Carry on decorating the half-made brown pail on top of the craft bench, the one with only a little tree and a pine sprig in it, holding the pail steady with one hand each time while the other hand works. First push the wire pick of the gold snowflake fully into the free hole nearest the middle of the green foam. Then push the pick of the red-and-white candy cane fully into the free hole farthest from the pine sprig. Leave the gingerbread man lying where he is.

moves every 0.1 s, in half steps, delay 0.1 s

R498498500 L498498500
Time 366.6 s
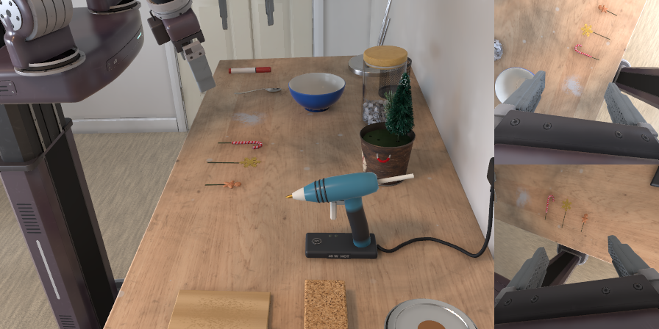C531 R472582468517593531533524409094e421478474 L493588547502594466400500493094e445485575

R498504500 L498504500
R498518502e500518500 L498518502e500518500
R498534502e500536500 L498536502e500536500
R498546502e500546500 L498546502e500546500
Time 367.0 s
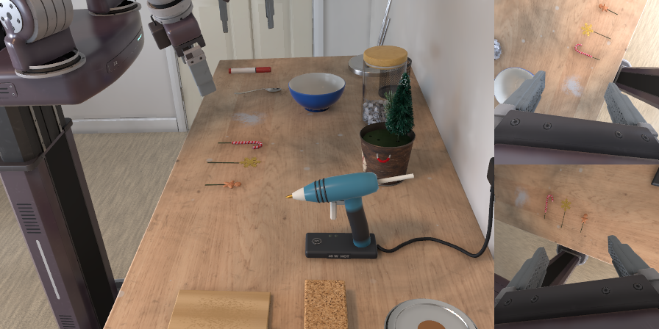C531 R472585468517593531533525409094e422480474 L493591547502594466400500493094e445486575

R498548500e502546498 L498546500e502546500
R496544500e500544500 L498542500e500544500
R498530500e492538505 L498530500e494538500
hold
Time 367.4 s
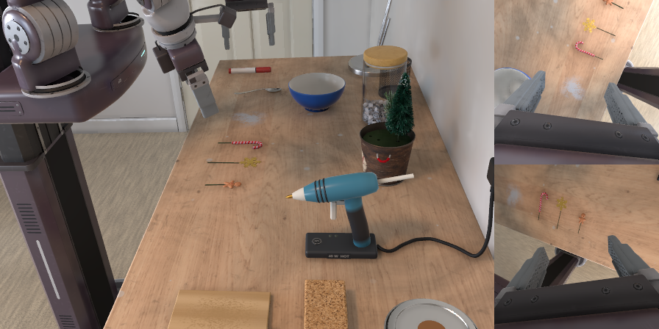C531 R472595468517593531534525409094e422490474 L493601547502594466400500493094e446496575

L496502502
R496498502
hold
hold
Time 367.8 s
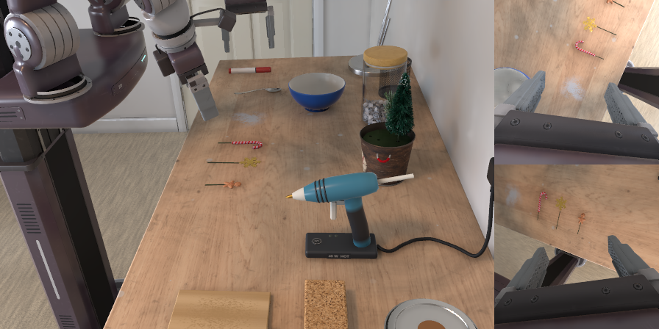C531 R472596468517593531533525409094e421492474 L493602547502594466400500493094e445498575

R498500502498496498460 L502500496498500500500
R498500506496488496460 L507502491496498500500
R499500512492478495460 L519508485494496500500
R501502516490470495474 L529512476490494501500
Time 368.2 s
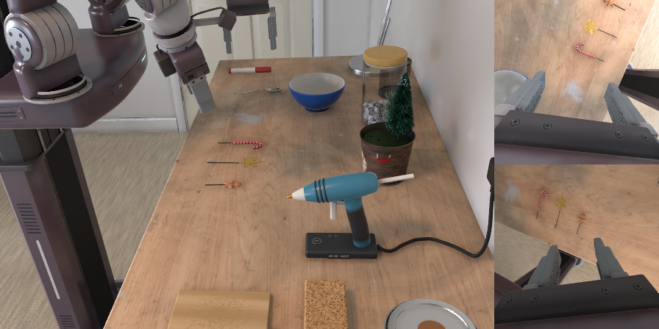C531 R472596469516594530539522411049e421492475 L495602546502593464400499492094e446499575

R501504518488466493500 L532514474490494501500
R503508520488464493500 L534516474490494501500
R501508520490464495500 L532516474490496501500
R501510520490464495500 L532516474490496499500
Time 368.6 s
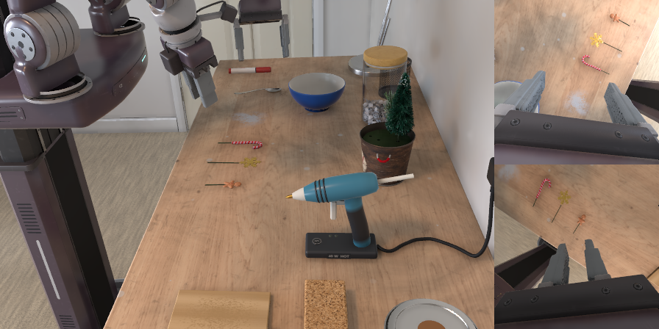C531 R473598473514596525561512422027e422492477 L502606540502591458401497488094e453503574

R501514522492464495500 L532518474490494499500
R499516522492464497500 L530518474490494499500
R499516520492464497500 L531518476490494499500
R501518522492464497500 L533520476490494499500
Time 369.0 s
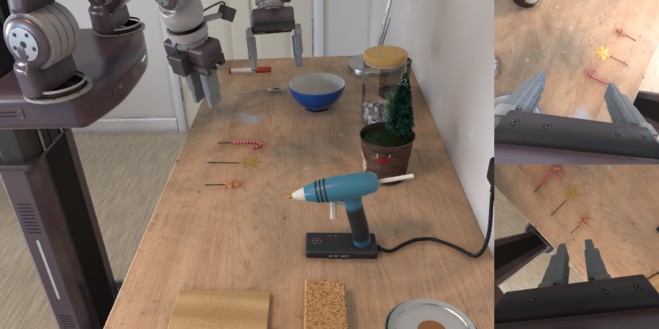C531 R474601477510597522580505441027e424493478 L509610534504587452401496485094e460509572

R501520522492462497500 L533520476490496499500
R501522522494462498500 L531520476490496499500
R501522522494464498500 L531520476492496499500
R501522522494464498500 L531520476492494499500
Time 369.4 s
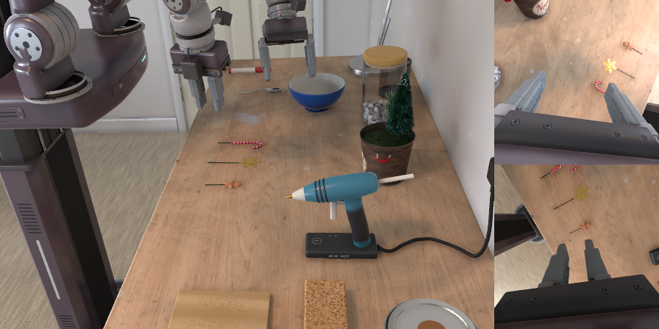C531 R475606482506598518594501465027e428495480 L516614529505584446402495483094e466515570

R501524522494462498500 L531520476490494499500
R501526522494462498500 L531522476490494497500
R501528522494464498500 L531522476492496497500
R501528522496464498500 L531522476492496497500
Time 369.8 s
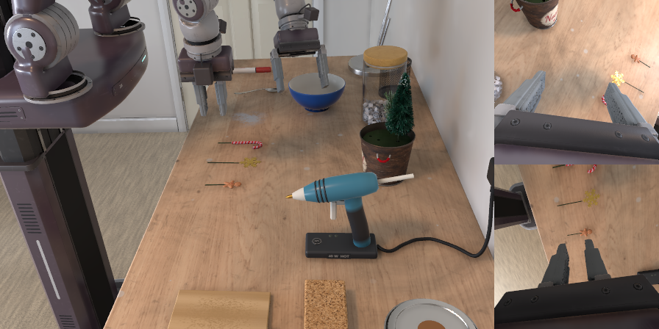C531 R475612486502599514600499492027e434497482 L523619523508580441402495479094e471523569

R499528522496462498500 L531520476492494497500
R501528522496462498500 L531522476490494497500
R501530522496464498500 L531522476490494495500
R501530520496464498500 L531522476490494495500
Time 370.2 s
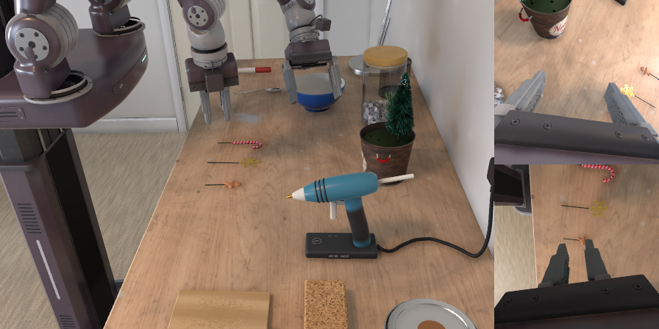C531 R476618491499599511598498520027e440501485 L530624518511576436403494477094e476530567

R501530520496462498500 L529522476492496495500
R501532520496462498500 L529522476492496497500
R501532520498462498500 L529522476490494495500
R501532520498462498500 L529522476490494495500
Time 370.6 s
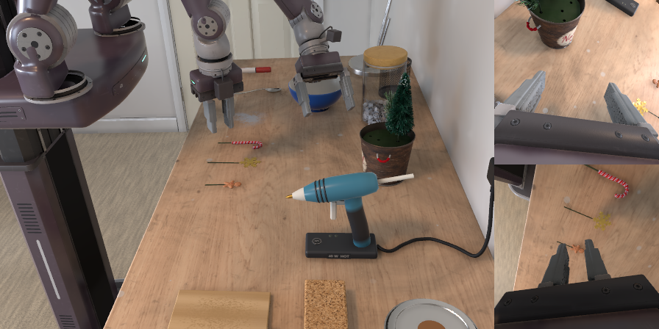C531 R477625495498600507589499546027e446506489 L537629513515572432404495474094e480539565

R499532518498462498500 L529524476490494495500
R499532518498464498500 L529524476490494495500
R499532518498464498500 L528524474488494493500
R503532516498462498500 L526522474488494493500
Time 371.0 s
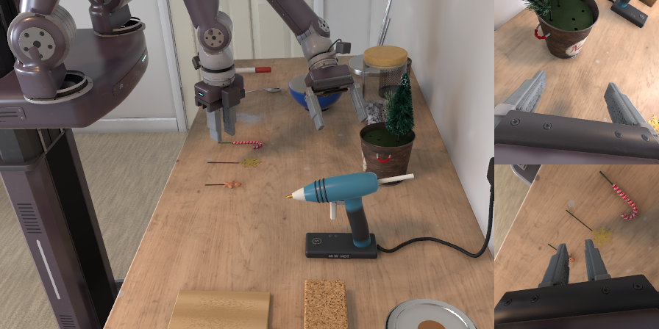C531 R477633499497600505573499569027e451511493 L543635507520566427405496470094e483549563

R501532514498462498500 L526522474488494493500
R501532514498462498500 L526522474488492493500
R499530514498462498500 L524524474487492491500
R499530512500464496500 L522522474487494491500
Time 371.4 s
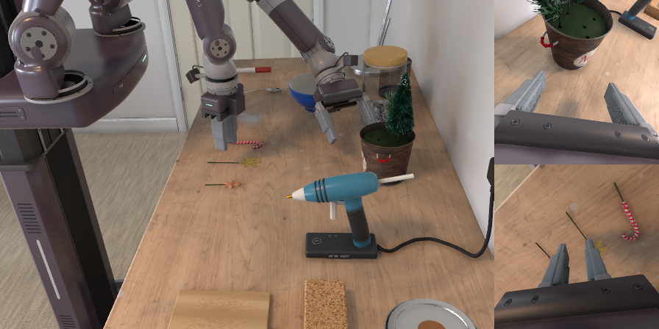C531 R478640503497600502550500586027e455517497 L549640502526558423406498467094e484560561

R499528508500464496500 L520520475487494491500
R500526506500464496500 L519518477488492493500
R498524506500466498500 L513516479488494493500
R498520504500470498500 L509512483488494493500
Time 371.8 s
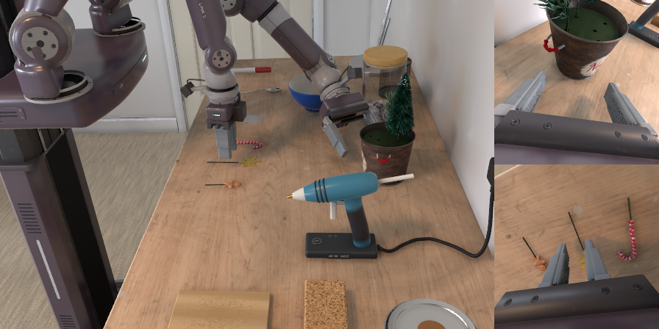C531 R478646504499600501526500597027e458522499 L554645496532549419407499462094e484571560

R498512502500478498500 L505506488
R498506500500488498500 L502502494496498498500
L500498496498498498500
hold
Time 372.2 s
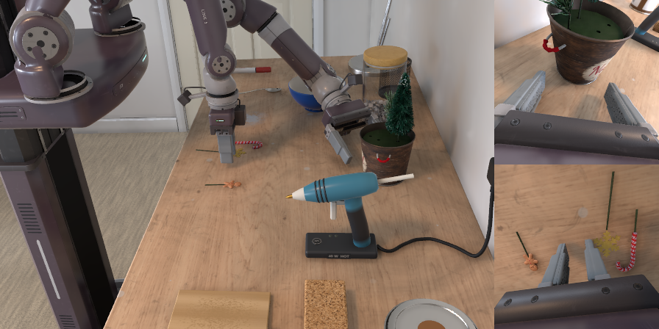C531 R478649505500600500512500599027e459525500 L555647494535544417408500461094e484577559

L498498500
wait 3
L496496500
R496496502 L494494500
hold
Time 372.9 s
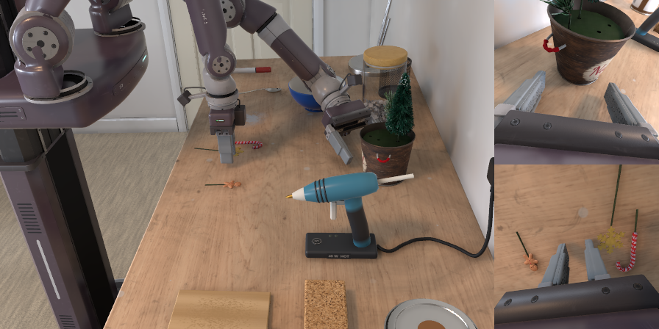C531 R478649505500600500512500599027e459525500 L555646494536544418408500460094e483577559

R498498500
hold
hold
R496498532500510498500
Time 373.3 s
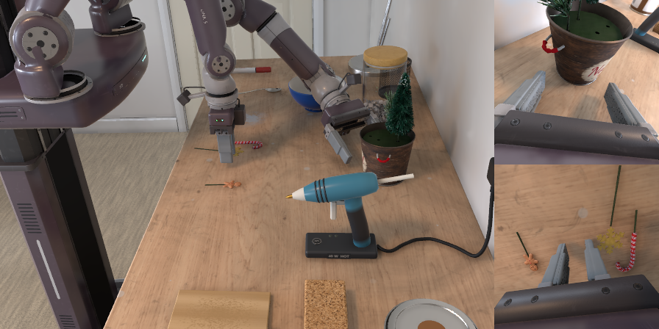C531 R478649505500600500512500599027e459525500 L555646494536544418408500460094e483577559

R494496563500520498500
R494500569498522500500
R496504558500520500500 L498498502
R496504534500512500500
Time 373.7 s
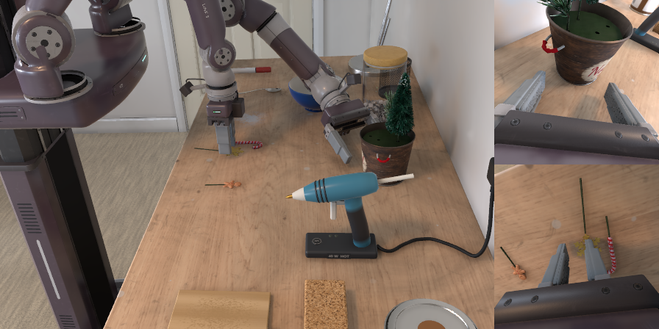C531 R478649516500600499525501597027e458525508 L555646494536544418408500460094e483577559

hold
hold
R498498500
R494498502
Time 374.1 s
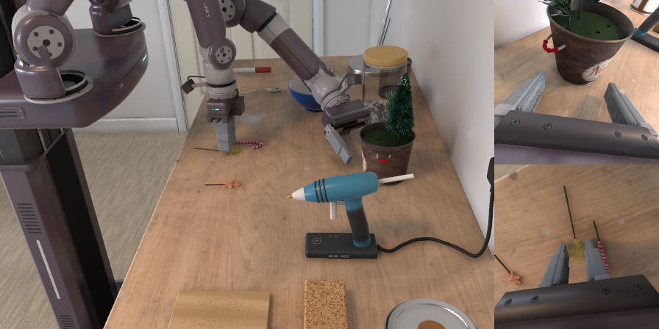C531 R477649519500600499528501596027e457526511 L555646494536544418408500460094e483577559

R480498505502500500500
R468498506
R474498504
hold
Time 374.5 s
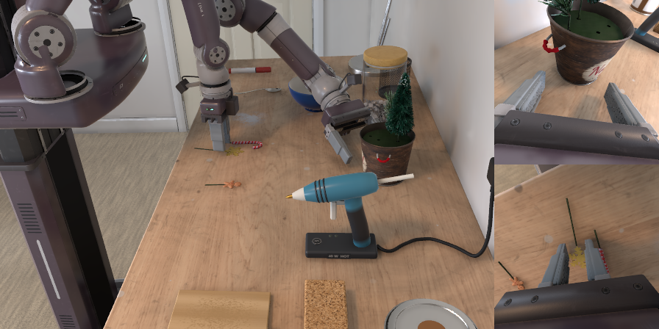C531 R473649520500600500528500596027e456525512 L555646494536544418408500460094e483577559

hold
hold
hold
R498500500
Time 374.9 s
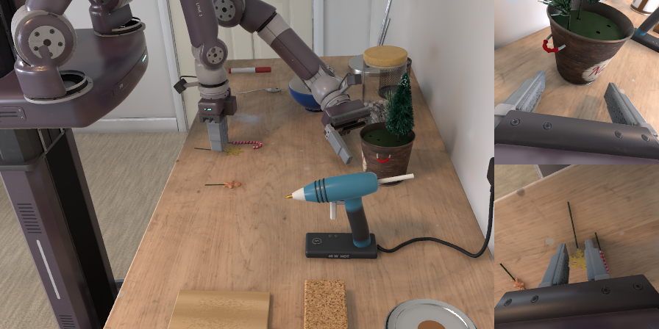C531 R473649520500600500528500596027e455525512 L555646494536544418408500460094e483577559

R494502500
R492506501
R492506503
R492506503
R492508501
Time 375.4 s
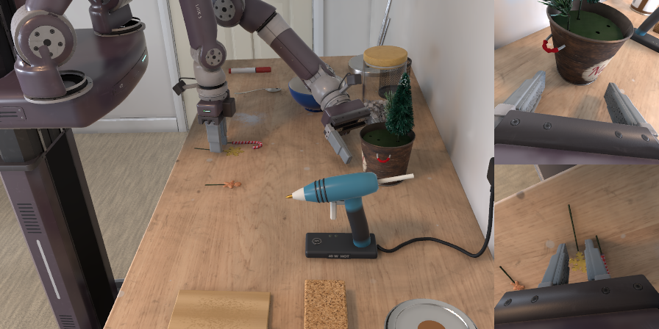C531 R472651520500600500528500596027e456526513 L555646494536544418408500460094e483577559

R492510501
R494510502
R496508502
R498508500
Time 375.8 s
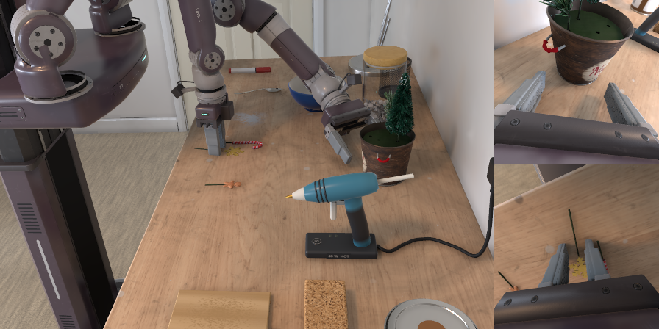C531 R471653520500600500528500596027e456528514 L555646494536544418408500460094e483577559

R498498500
hold
hold
hold
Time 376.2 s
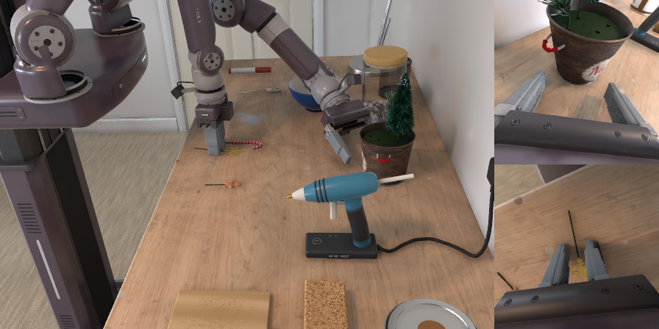C531 R471653521500600500528500596027e456528514 L555646494536544418408500460094e483577559

hold
hold
R498498500500500500472
R498500500
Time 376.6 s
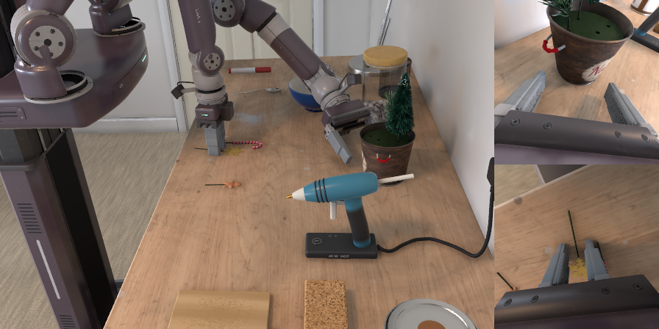C531 R471653521500600500528500596027e456528514 L555646494536544418408500460094e483577559

hold
hold
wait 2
R500488498500500498500 L500498494
R504472498500500496500 L503500486
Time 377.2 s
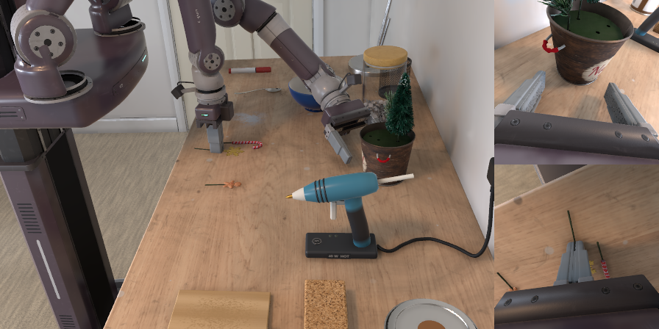C531 R471653521500600500528500596001e456527514 L555646494536544418408500460094e483577558

R516446493503498488500 L505500478
R527430488509494479500 L506502474
R535430486510492473500 L508500471
R541440483508494471500 L510502471
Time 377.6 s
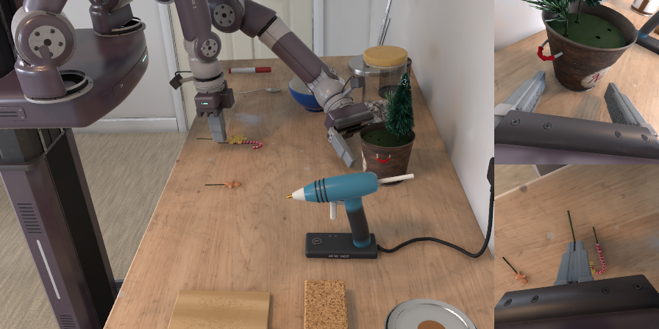C531 R474643519509600503526495596001e451519510 L557647490536544418408500460094e483581556

R543450481506494472500 L510502471
R545456483506492470500 L510500473
R545462483504492468500 L507500482
R547466481504494468500 L503500488498500500491
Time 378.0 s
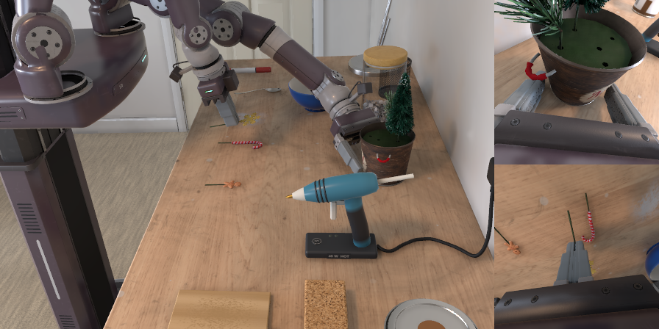C531 R484632516529595511518484597001e443512502 L559647483535544418408500460094e482588554

R545468481504494468500
R547468483504492468500
R549470483502492468500
R549472483500494468500 L498498500500500500495
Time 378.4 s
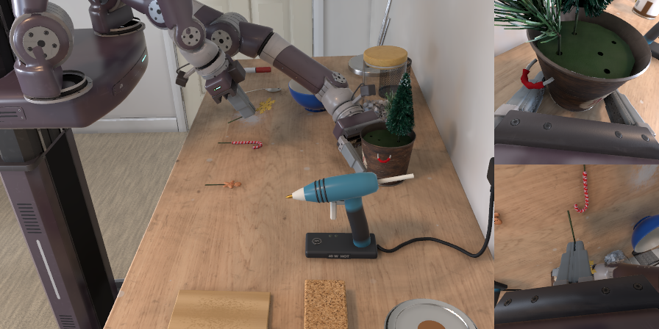C531 R494625512550585515508478597001e441511497 L560648482535544417408500461090e481594554

R549474483498494468500
R549474483498494468500e461534479 L496498502
R547476483498494468500e414564472 L491498509
R547476483498494468500 L483498517
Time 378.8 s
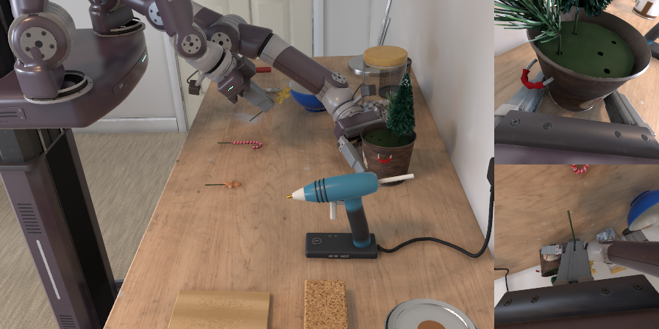C531 R505620508567572518498478597001e439514493 L560648482535544417408500461090e481594554

R547478483498496468500 L472498532
R551482487498496468500 L469496546
R553482487498496468500 L465496552
R549484487496496468500 L463496550
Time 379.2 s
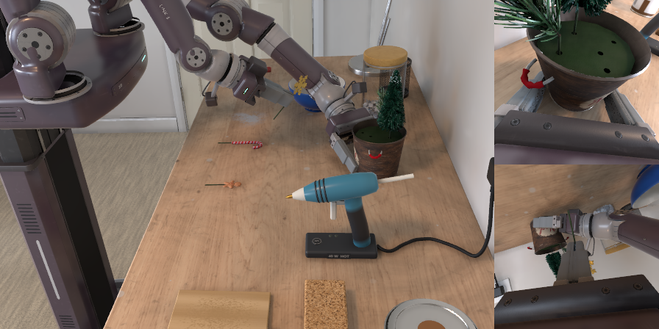C531 R516615504581555520489481598001e434524490 L556648488536543417408500460090e483582556

R545484487496496466500 L470496538
R547486485496496466500 L479496523
R547490487496498468500 L491496511
R549492489496498468500
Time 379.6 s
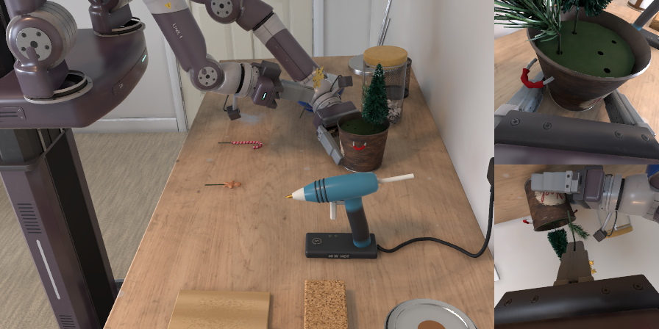C531 R527612501591534521482487598001e440532488 L550648496536544418408500460090e482575559

R550494491496498468500
R548496491496498468500
R544500493496498470500
R538504496496498474500
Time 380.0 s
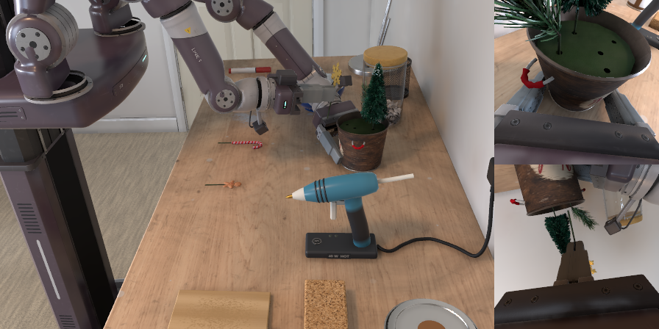C531 R538611498597513522478495597001e447543486 L550648496535544417408500460090e482574560

R528506500499500482500
R518508503499500490500
R508504503500500496500
Re526498498
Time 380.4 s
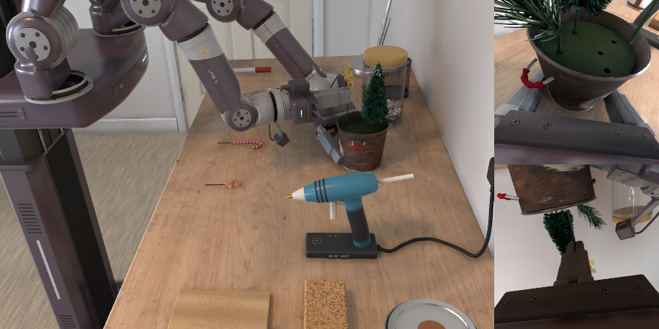C531 R545612498597500523477500597001e452553485 L550648496535544417408500460090e482574560

R498500502e524494500 Le502504500
R498500502500500500500
hold
R498500500
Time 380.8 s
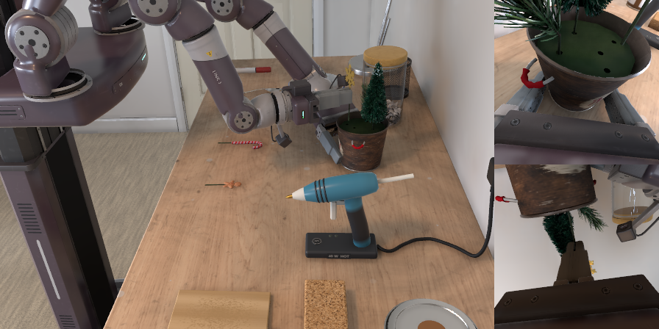C531 R545612498597500523477500597001e455552485 L550648496535544417408500461090e482574560

R502498500
R506500500
R510502499
R512504497
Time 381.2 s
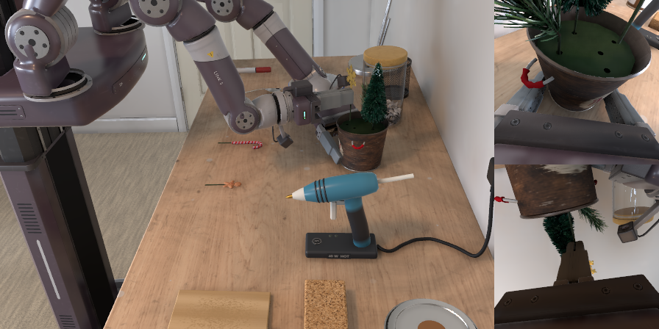C531 R546613498597500523477500597001e456553485 L550648496535544417408500460090e482574560

R508508497
R504512500
R500508500
R498504502
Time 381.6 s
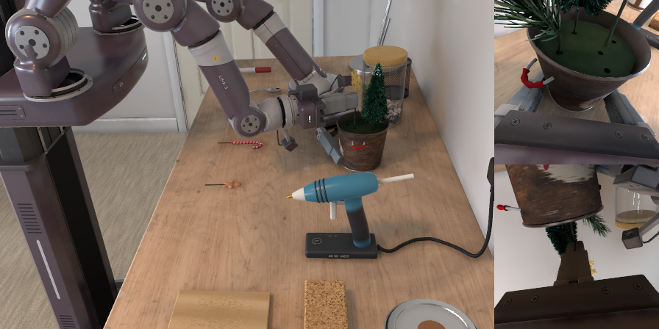C531 R548615497597500523477500597001e457555485 L550648496535544417408500460090e482574560

hold
R498500500
hold
R498498500
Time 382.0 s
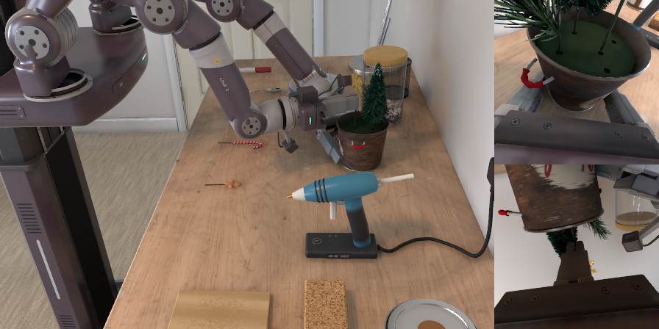C531 R549616497597500523477500597001e457556485 L550648496535544417408500460090e482574560

hold
R496500500
R496502500
R496504500
R498504502
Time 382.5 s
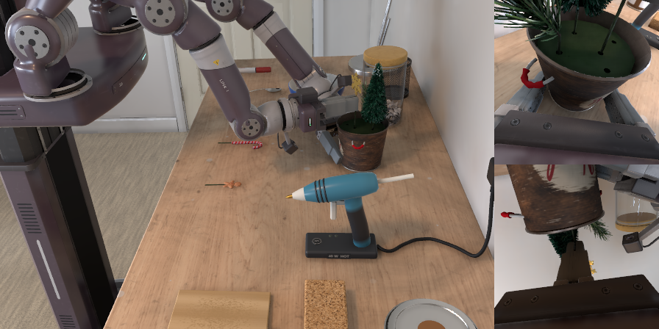C531 R548617497597500523477500597001e457557485 L550648496535544417408500460090e482574560

R498504502
R498504500
R498506500
R498508500
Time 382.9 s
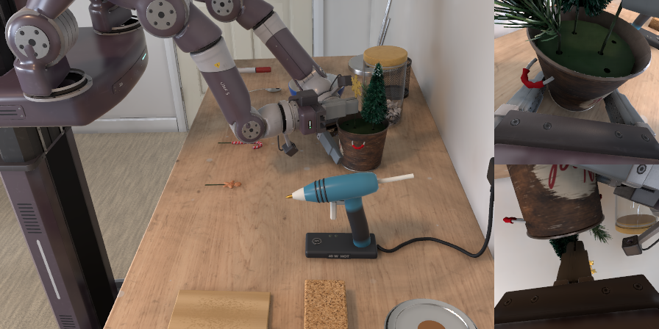C531 R548618497597500523477500597001e458558485 L550648496535544417408500460090e482574560

R496510500500500498500
R496510500
R496510500
R498506500502500500500
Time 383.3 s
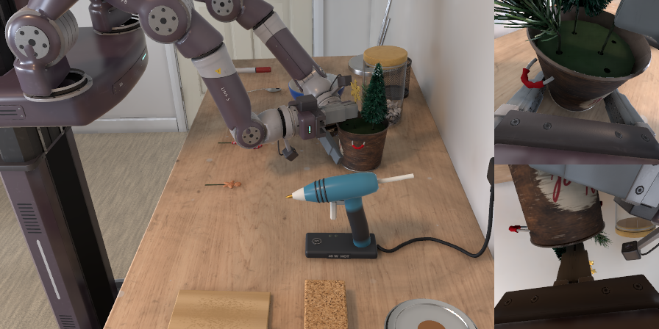C531 R548621497597499523477500597001e458560485 L550648496535544417408500460090e482574560

R498508500
R498510500
R498498500 L498498500
hold
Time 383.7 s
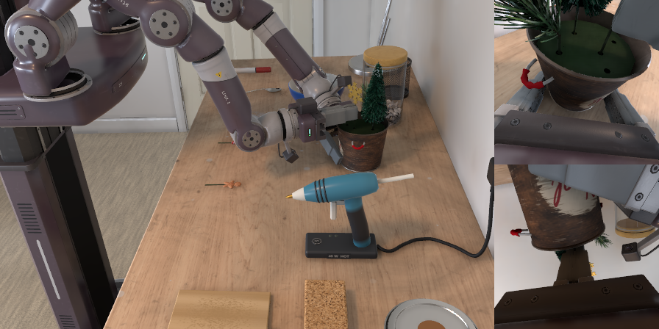C531 R548621497597498523477499597001e459562485 L550648496536544418408500460090e482575560

hold
hold
hold
hold
R496504502
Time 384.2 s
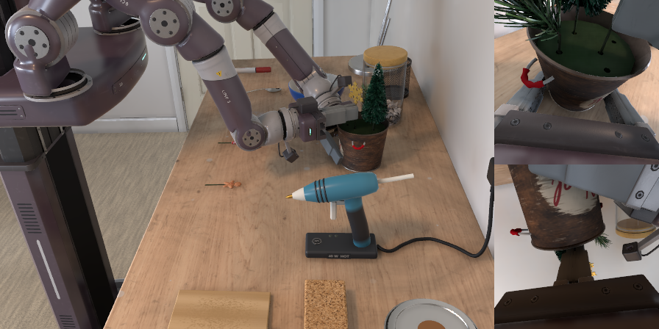C531 R548621497597498523477499597001e459562485 L550648496536544417408500460090e482575560

R496510502
R496512500
hold
R498510500
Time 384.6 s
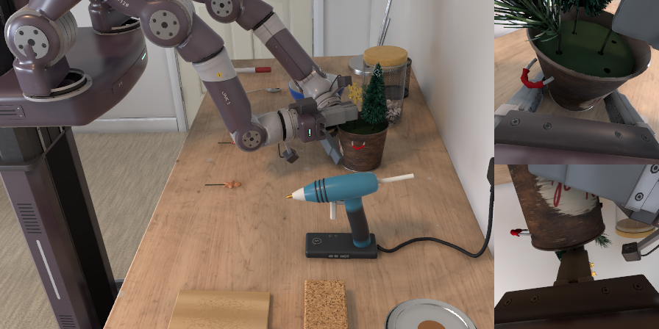C531 R548621497597497523477500597001e459562485 L550648496536544417408500460090e482575560

hold
R498506500
R498502500
hold
hold
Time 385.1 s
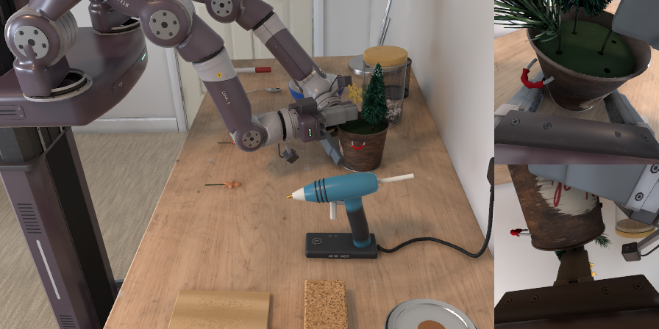C531 R548621497597498523477499597001e459562485 L550648496536544417408500460090e482575560

R498498500500500500500
hold
hold
hold
R498498500500500500510
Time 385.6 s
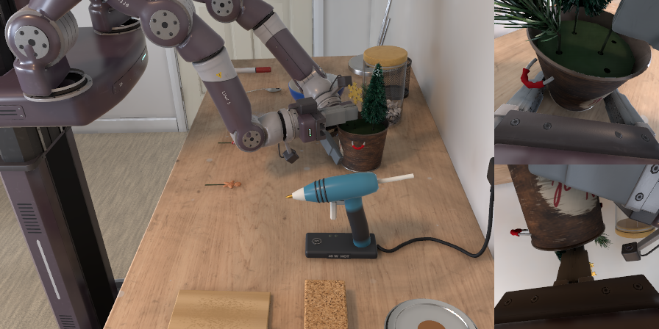C531 R548621497597498523477500597001e459562485 L550648496535544417408500460090e482575560

R498498500500500500507
hold
hold
R496496502500500502500
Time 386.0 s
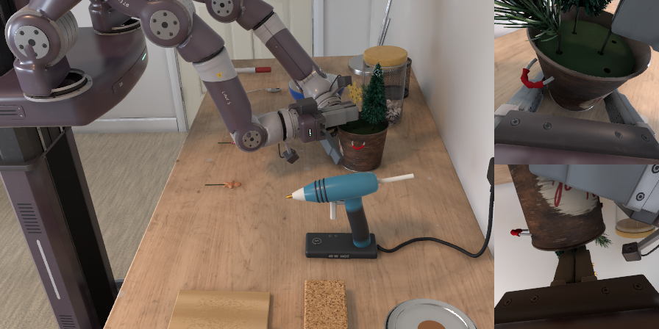C531 R548621497597498523477500597006e459562485 L550648496535544417408500460090e482575560

R488496499500502506500
R476496496499502510500
R460496495501502520500
R445496494502504530500
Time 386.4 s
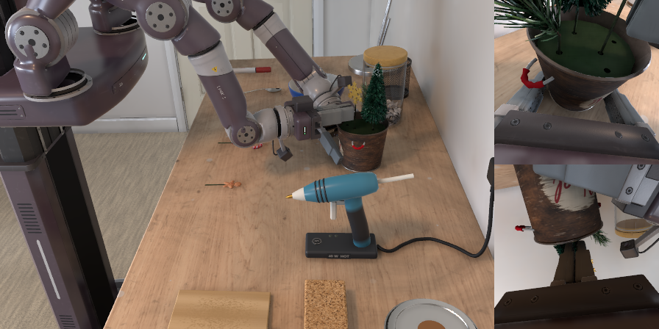C531 R545621497597504522478498598006e457559485 L550648496535544417408500461090e482575560

R441496494502506534500
R442498498502506536522
R446500501504506536500
R446500505504506538500
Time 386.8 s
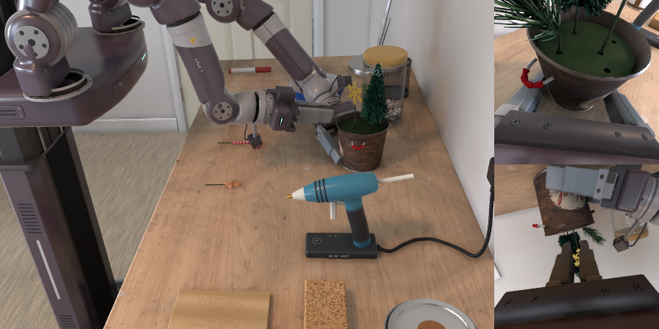C531 R533621495594527518483491598027e451544485 L550648496535544417408500461090e482575560

R446500507502506538500
R447500509502506536500
R447502513502506536500
R449502517502506538500
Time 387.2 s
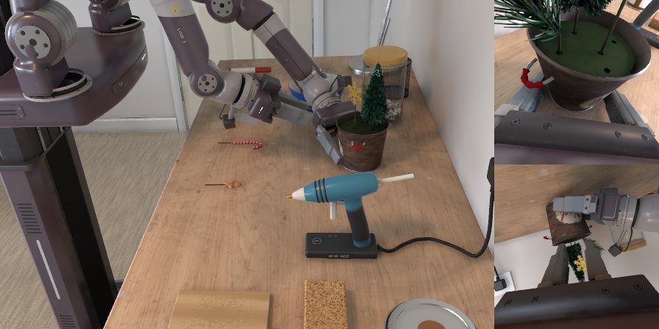C531 R522621497585550515491485598028e444531487 L550648496535544417408500461090e482575560

R447506521502506538500
R447506523502504538500
R448508527500504538500
R448510529500504538500
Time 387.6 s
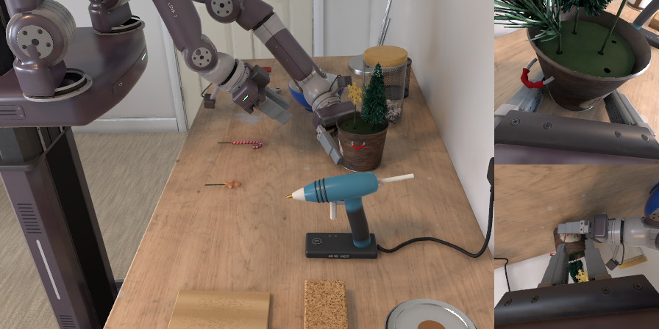C531 R511623501569571513499482598028e439521490 L550648496535544417408500461090e482575560

R448514533500504538500
R448516535498502538500
R450518539496502536500
R455520541496502536500
